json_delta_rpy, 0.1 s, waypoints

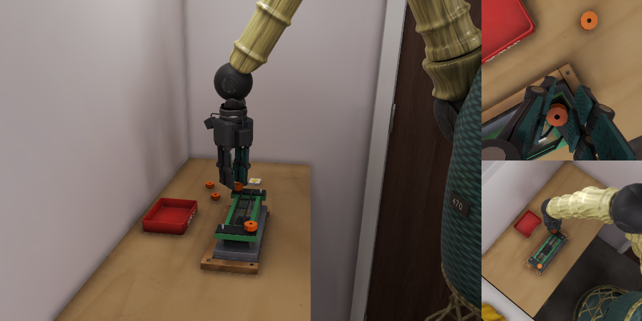R 597 -281 984, 0 -1 -100, -85 -52 1, 25. Camera 631 663 1364, -5 -94 -34, -100 5 1

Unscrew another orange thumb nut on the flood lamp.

{"arm": {"position": {"x": 10.1, "y": 10.6, "z": -0.2}, "rotation": {"roll": -0.1, "pitch": -0.9, "yaw": 42.8}, "grip": 0.19}}
